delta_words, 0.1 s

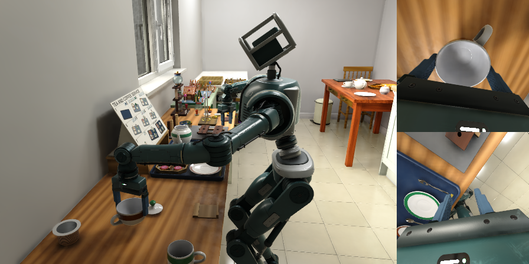R 165 538 1732, 0 100 0, 80 0 60, 49. L -243 582 883, 0 100 0, -92 0 39, 103. Base. Camera 1411, -1 33 95, 100 2 0

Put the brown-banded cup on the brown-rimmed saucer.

R right 0 L right 13 up 22 away 23 cw 7 close 9 B500500500
